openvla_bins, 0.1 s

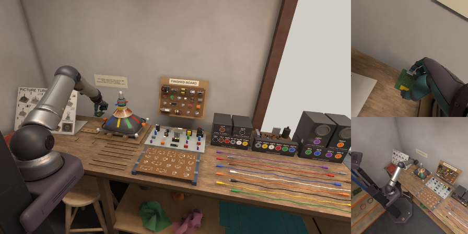R -572 -33 1381, -28 83 49, 18 -45 87, 38, tips 15 10 124, 15 83 125, 6 44 68, -10 40 60, -21 39 54. Base. Camera 708, 3 -89 -46

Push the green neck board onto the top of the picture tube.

138 113 115 128 128 128 62 128 128 128 128 128 128 128 128 128 128 128 128 128 128 128 128 128 128
